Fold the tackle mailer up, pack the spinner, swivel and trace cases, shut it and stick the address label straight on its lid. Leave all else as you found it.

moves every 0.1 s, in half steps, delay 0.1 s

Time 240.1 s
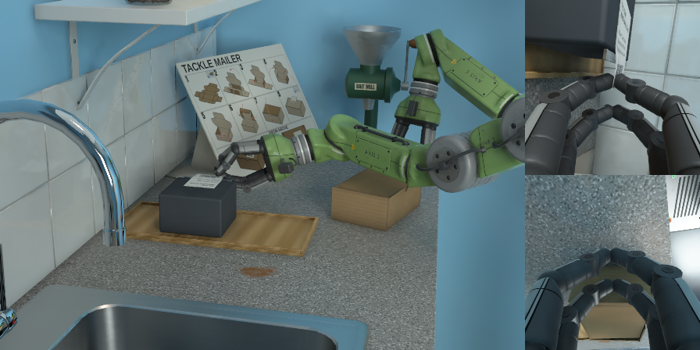C518 R582624640480595476584504446000t519492647i518505647m482506647r482494647e648593608 L483620610404527490473404497000t518507646i518495645m482496645r482506645e588596553

L503480497
Rm500495497 L506468497
L510460499
Rr500505497 L516456502
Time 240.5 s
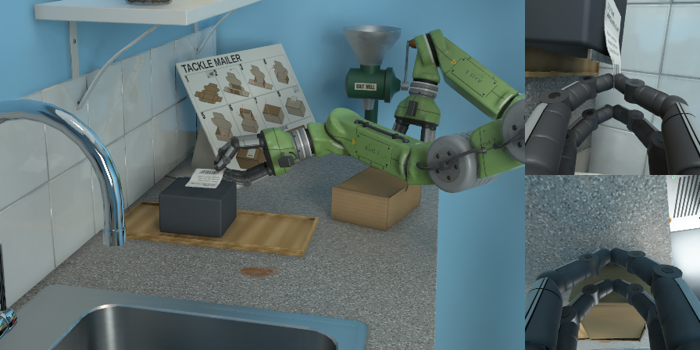C518 R582624640480595476584504446000t519492646i518505647m482506647r482494647e648593608 L484615610404528490472404497000t519506646i518495645m482496645r482506645e589596553

L517452500
Ri500496498 L514462500
Rt500502499
hold
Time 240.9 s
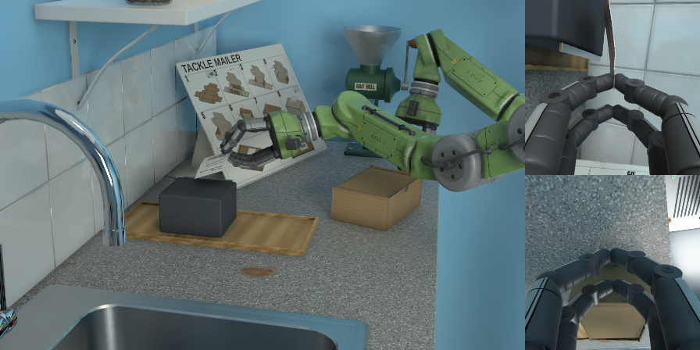C518 R582624640480595476584504446000t519492646i518505647m482506646r482494646e648593608 L487608610404528490473404497000t519506646i518495645m482496645r482506645e590595553

hold
Ri500496498m500496498 L500496497501500501500
L497488500503504506500
R501498499500502500500r500504498 L491480503505510511500
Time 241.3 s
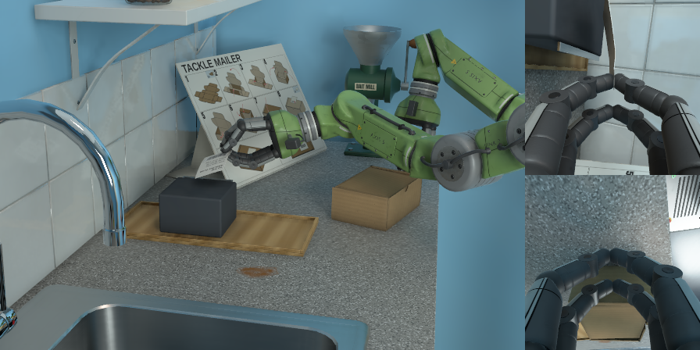C518 R582624640480595476584504446000t519492646i518504647m482506646r482494646e648593608 L486608611404526491474403497000t519506646i518495645m482496645r482506645e590596552

R499496499499510499500 L489470505507514516500
R499494499497518494500e496494504 L489466508510516519500
R496492499496522493500e496488504 L490458513511520523500
R496492499496524496500 L491458514511524523500
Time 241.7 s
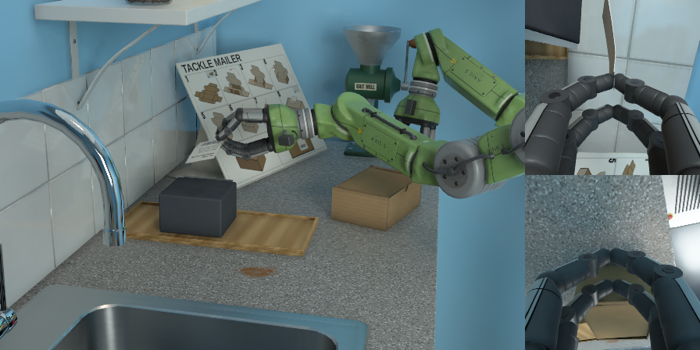C518 R581624641481595476578500438000t519492646i518504647m482506646r482494646e648592609 L484600613401514503486401493000t519506646i518495645m482496645r482506645e591598549

R496494499496524496500 L496458515511526523500
R497494500497524494500 L503456517511526520500
R496492501496524493500m500496498 L508458517511526520500
R497492500494524494500 L512458516511526520500
